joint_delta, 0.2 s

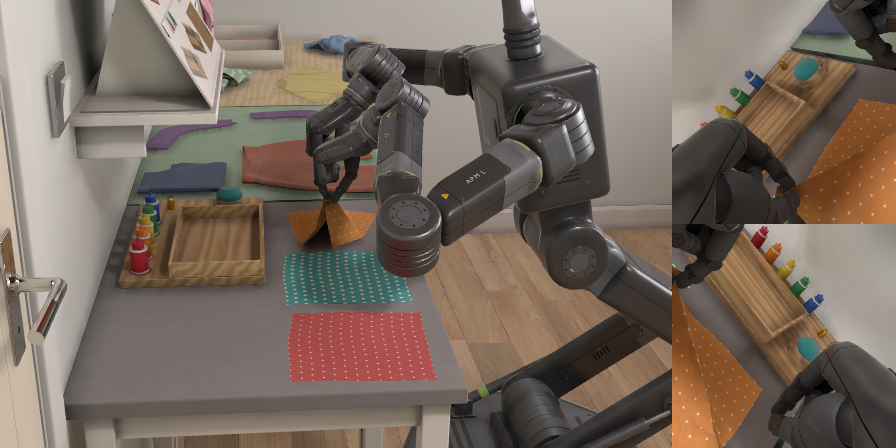R joints 94 49 -74 142 52 -88 69, 420 -110 868, 12 0 -99, 93 34 11, 0, tips 15 42 124, 17 54 126, 7 44 68, -10 42 60, -22 40 55. L joints 80 32 -61 138 45 -103 65, 422 59 869, 12 -1 -99, -93 34 -11, 0, tips 16 -42 123, 17 -55 124, 6 -45 63, -10 -43 56, -22 -42 51. Torso joints 156. Base. Camera 580 1683 1478, -9 -92 -38, -99 10 0

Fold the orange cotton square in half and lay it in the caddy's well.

R497497497501495499503500t500499499i500501499m500500501r500499501l500500500 Lt500492497i502509497m500500500r500500500l500500500 B500500500
